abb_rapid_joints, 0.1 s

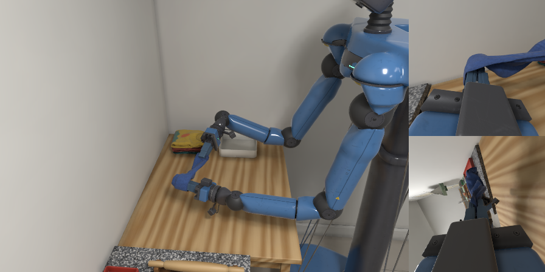R joints 1 18 94 62 -82 28, 608 -30 212, 31 87 -38, -13 -35 -93, 8. L joints -8 5 86 104 -12 -120, 672 92 160, 94 -33 6, -30 -91 -28, 7. Torso joints 658. Base. Camera 422 1095 937, 13 -87 -48, -99 -13 -5
T_ROB_R: MoveAbsJ [1.2,18.5,93.9,62.3,-82.4,28.0], vmax, fine, tool0;
T_ROB_R: g_MoveTo 7.5;
T_ROB_L: MoveAbsJ [-7.6,4.7,85.6,104.5,-12.0,-120.2], vmax, fine, tool0;
T_ROB_L: g_MoveTo 6.8;
Set_torso [658.0];
Set_base [0.0,0.0,0.0];

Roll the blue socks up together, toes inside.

T_ROB_R: MoveAbsJ [1.2,18.4,93.5,62.4,-82.2,27.5], vmax, fine, tool0;
T_ROB_R: g_MoveTo 6.3;
T_ROB_L: MoveAbsJ [-7.9,4.8,84.9,111.0,-11.6,-119.0], vmax, fine, tool0;
T_ROB_L: g_MoveTo 5.7;
Set_base [0.0,0.2,0.0];
